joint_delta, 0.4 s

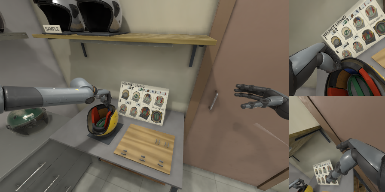R joints -9 38 47 131 89 -63 57, 475 -393 383, 46 86 -23, 89 -45 10, 96, tips 17 -13 122, 29 106 123, 6 107 125, -18 107 121. L joints 99 70 -112 96 86 -24 31, 698 226 188, 9 -5 -99, -91 39 -10, 0, tips 17 -37 125, 24 -51 123, 6 -51 123, -13 -40 64. Torso joints 586. Base. Camera 137 -2 615, 83 -2 -55, -2 -100 0

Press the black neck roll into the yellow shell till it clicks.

R501501498498499501500500 L500496503494505498494512t500513501i502479504m500482504r500500500 B500500500
